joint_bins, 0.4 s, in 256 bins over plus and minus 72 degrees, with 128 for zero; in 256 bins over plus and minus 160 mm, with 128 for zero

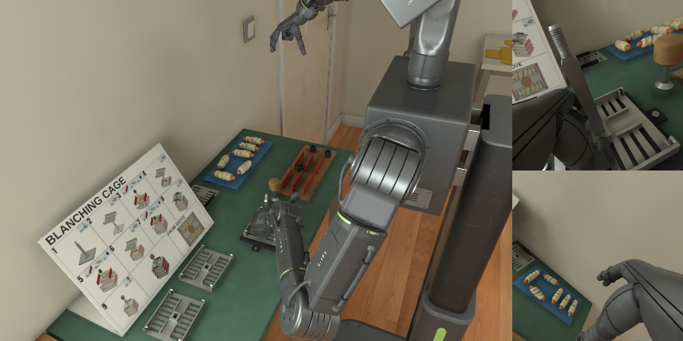R joints -3 120 19 119 -80 58 -139, 461 -317 445, 0 0 -100, 100 0 0, 81, tips 13 -11 103, 20 89 104, 5 90 105, -9 33 59, -18 33 51. L joints 13 29 -59 111 -1 -56 78, 398 1 17, 0 -42 -91, -100 -1 0, 10, tips 16 -23 91, 15 -53 92, 5 -38 53, -9 -36 47, -18 -35 42. Torso joints 849. Base. Camera 15 759 855, 38 -71 -59, -90 -44 -5

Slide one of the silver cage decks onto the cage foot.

128 128 128 128 128 128 128 255 128 128 128 128 128 128 128 128 128 127 129 125 128 128 127 128 128 128 129 128 127 128 42 127 137 130 127 119 131 128 128 128 128 128 128 128 128 128 128 128 128 128
